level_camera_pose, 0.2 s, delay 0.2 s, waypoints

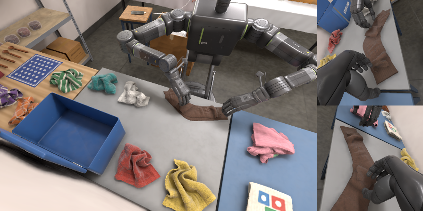R 130 680 486, 4 100 -6, 63 -7 -77, 31, tips 15 24 124, 21 70 125, 4 70 125, -13 72 122, -27 74 109. L 378 663 405, 0 100 0, 100 0 1, 55, tips 14 -12 125, 21 -82 125, 4 -82 126, -13 -82 122, -28 -85 109. Base. Camera 1514, 0 84 54, 100 0 0
R532670371504600494563493423031t500500500i500500500m500500500r500500500l500500500 L595666351500600500600500501055t500500500i500500500m500500500r500500500l500500500 B500500500

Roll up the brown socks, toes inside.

R536674367498600503563503422034t500498501i500501500m500501500r500501500l500499500 L595666351500600500600500501054r500499500 B500499500
